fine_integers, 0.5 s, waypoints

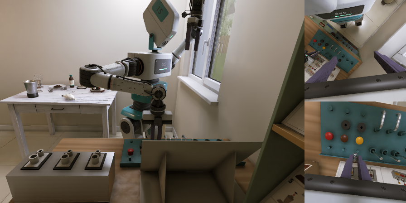R 380 -398 104, 1 0 -100, 76 64 0, 16. L 320 40 546, 0 0 -100, 0 100 0, 128. Base. Camera 720 -933 539, -54 78 -33, 81 59 5
37956,-39806,10415,13215,28422,27,1634,31979,4024,54562,17,-31405,-1,12800,0,0,0

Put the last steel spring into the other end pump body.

33204,-55433,19080,13384,28478,-13,1049,31972,4003,54566,16,-31409,-3,12800,-24,-1,-5
